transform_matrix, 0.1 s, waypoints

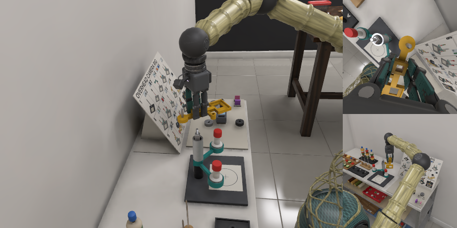R 776 178 1015, 0 0 -100, 54 -84 0, 31. Camera 706 971 1529, 16 -82 -55, -99 -14 -8
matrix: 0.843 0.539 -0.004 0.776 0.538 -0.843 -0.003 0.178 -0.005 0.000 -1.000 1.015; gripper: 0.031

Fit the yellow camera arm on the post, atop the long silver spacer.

matrix: 0.990 0.144 0.000 0.777 0.144 -0.990 0.004 0.225 0.000 -0.004 -1.000 1.035; gripper: 0.022
